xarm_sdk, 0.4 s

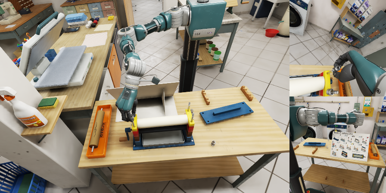R 671 -427 1095, 5 -2 -100, 90 -44 5, 10, tips 15 34 124, 24 60 125, 6 59 125, -10 43 56, -22 42 51. Base. Camera 1078 -307 1630, -70 -8 -71, -2 99 -10
arm.set_servo_cartesian([671.4, -427.0, 1094.7, 176.9, 0.0, 63.7])
arm.set_gripper_position(89)
arm.move_thumb(15.2, 33.9, 124.1)
arm.move_index(23.6, 59.5, 125.5)
arm.move_middle(6.5, 58.6, 124.6)
arm.move_ring(-10.0, 43.2, 55.7)
arm.move_little(-21.8, 41.7, 51.2)
base.move(0.0, 0.0, 0.0)

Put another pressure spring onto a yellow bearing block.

arm.set_servo_cartesian([671.4, -427.1, 1059.8, 176.9, 0.0, 63.7])
arm.set_gripper_position(0)
arm.move_thumb(16.0, 45.3, 120.5)
arm.move_index(22.8, 53.1, 123.2)
arm.move_middle(6.3, 53.9, 122.6)
arm.move_ring(-10.1, 43.5, 55.5)
arm.move_little(-21.4, 41.7, 51.2)
base.move(0.0, -0.1, 0.0)
